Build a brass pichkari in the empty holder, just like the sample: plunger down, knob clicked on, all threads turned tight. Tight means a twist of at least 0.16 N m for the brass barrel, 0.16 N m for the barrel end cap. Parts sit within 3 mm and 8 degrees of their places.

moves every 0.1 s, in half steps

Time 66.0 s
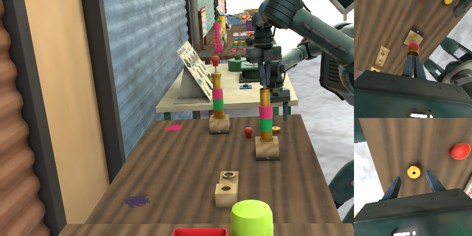C517 R586645683500600500400500495066e637582737 L566593624500600500598500517007e566523550

L498510500
hold
hold
L500506500500500502516
hold
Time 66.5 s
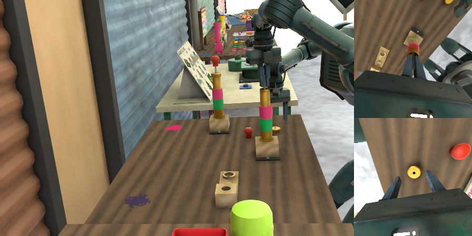C517 R586645683500600500400500495066e637582737 L566594624500600500598500517010e566523550

R500500500
L500498500
hold
hold
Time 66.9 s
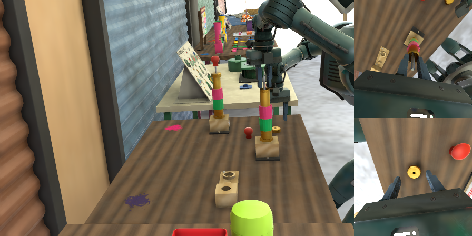C517 R586645683500600500400500495066e637582737 L566594624499600500598501517023e566523550

hold
R498516502 L500472500
R496530504 L500444494500500500505
R496540504 L500434470
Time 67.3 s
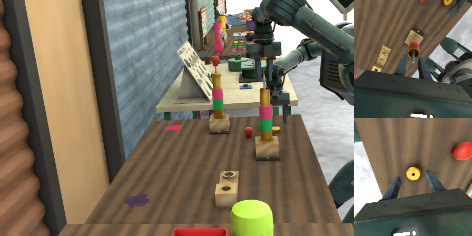C517 R586649683500600500400500495066e637583737 L565586623499600500598501517028e567522549

R498542504500500500487 L498442438500500498509
R500532502 L496462404
R500522500500500500467 L497480382500500500509e523504384
L496490370e533514376
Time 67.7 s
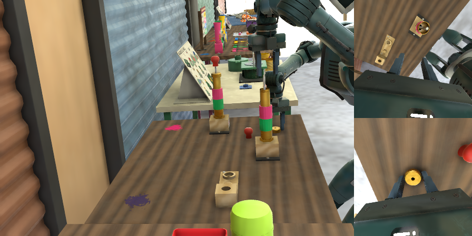C517 R586655684500600500400500494043e637586736 L565579602499600501598500517046e571521530

R500504500 L494490368498500500508e537528376
L490494368e541540381
L482498371498500500505e545548389
L474502373e546558399
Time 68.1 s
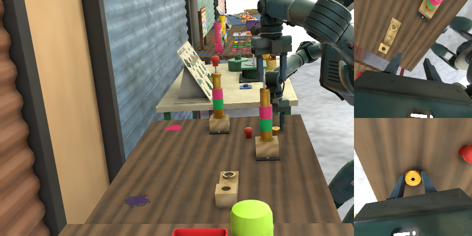C517 R586655684500600500400500494042e637586736 L562578574499600501599501517058e580529504

L464506376e547562411
L455512381498500498500e544562427
L451514387e539556444
L457514410
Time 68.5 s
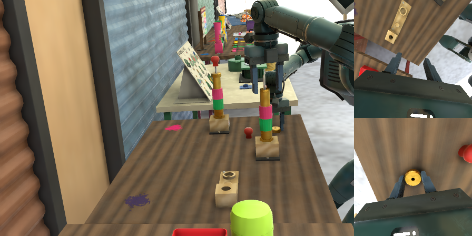C517 R586655684500600500400500494042e637586736 L553580549500600501599500517058e589542487

L466512440
L480508471
hold
hold
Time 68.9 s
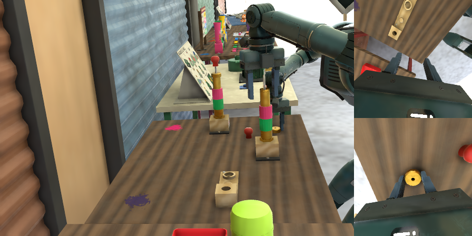C517 R586655684500600500400500494042e637586736 L549581544500600500599500517058e591546484

L500500500
R500498500
R498478498500498500500
R494452494500492500500
R483430477500476500500
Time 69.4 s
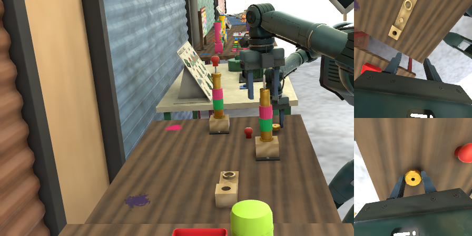C517 R585651683500600500400500492042e637585736 L549581544500600500599500517058e591546484

R470416460500458500500
R461408446502444500500
R456406443502440500500e408488475
R454406443500440500500
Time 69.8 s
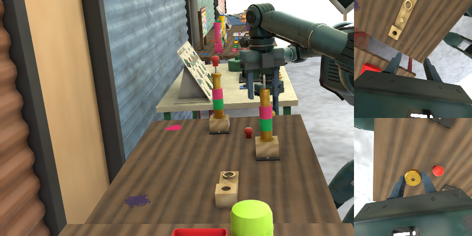C517 R577631673500600500410500456042e621584733 L549581544500600500599500517058e591546484

R454406443500440500500
R456406443500440500500e411454455
R456406441500438500500e419424455
R456406441500438500500e433406454 Le498502500
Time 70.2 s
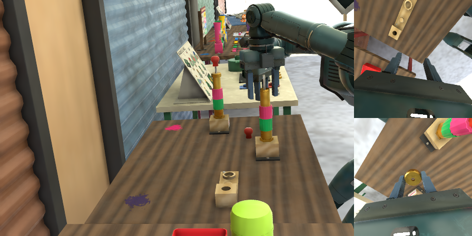C517 R568611660500600500439500421042e602573724 L549581544500600500599500517058e591546484

R454406443500440500500e445400449
R454406443500440500500e455402445
R458408438500438500500e462406438
R470414428500436500500e464420430
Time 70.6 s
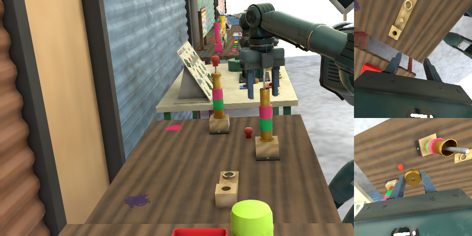C517 R558590647500600500480500402042e592552711 L549581544500600500599500517058e591546484

R483426415500436500500e467430424
R500444404500438500500e471440420
R514462403498444500500e471460424
R516488427498460500500e477486445
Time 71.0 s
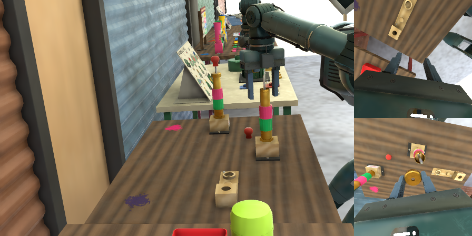C517 R557578627500600501526500403042e585540694 L549581544500600500599500517058e591546484

R508510459498478500500
R503514484498490500500
R502506494500496500500
hold
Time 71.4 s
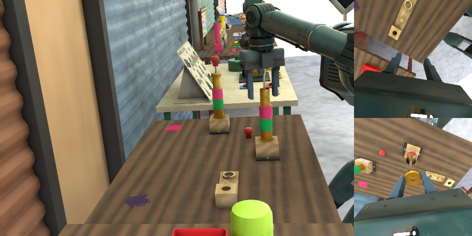C517 R558579622500600500536500407042e582540690 L549581544500600500599500517058e591546484

hold
R500500500
hold
R500500500
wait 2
R514500507
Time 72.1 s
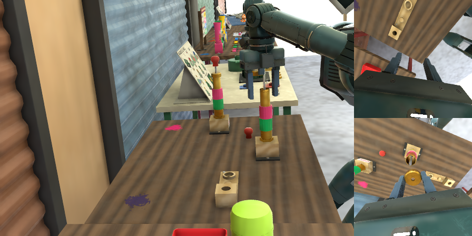C517 R559579622500600500536500407042e582540690 L549581544500600500599500517058e591546484

R527502512
R531502514
R527502510
R516502507
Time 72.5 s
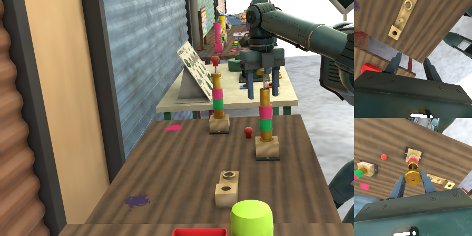C517 R565580624500600500536500407042e584540694 L549581544500600500599500517058e591546484

R506506502
R502512500
R500518500
R500532500
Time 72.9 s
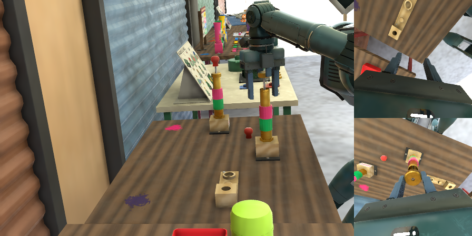C517 R565583624500600500536500407042e584542695 L549581544500600500599500517058e591546484

R500544500
R500542500
R500532500
R500520500
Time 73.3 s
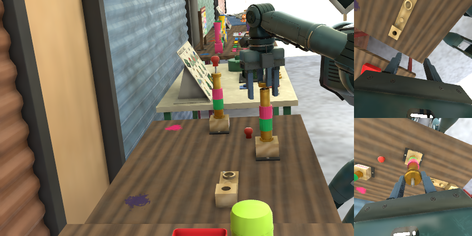C517 R565591624500600500536500407042e583546696 L549581544500600500599500517058e591546484

R500510500
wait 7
R500500500
hold
R500504500e502496502
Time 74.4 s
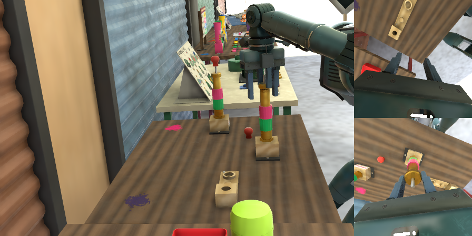C517 R565592624500600500536500407042e583547696 L549581544500600500599500517058e591546484

R500506500
R500506500
R500508502
hold
